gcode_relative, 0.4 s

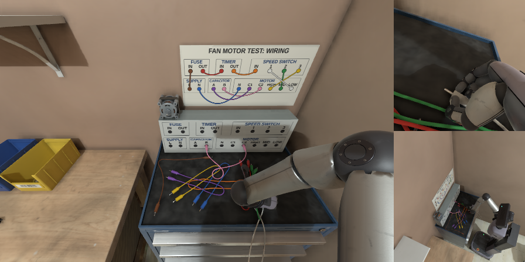R 463 -218 968, 49 -10 -87, -20 -98 0, 1, tips 14 29 91, 15 50 92, 5 36 62, -8 34 55. Base. Head 6 38. Camera 137 7 1531, 78 8 -61, 10 -100 0

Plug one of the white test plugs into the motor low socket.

G91 G1 X0.4 Y-0.3 Z7.1 A0.0 B0.0 C0.0 S0.0
M100 (thumb) 0.8 1.1 0.0
M100 (index) 0.3 -0.7 -1.0
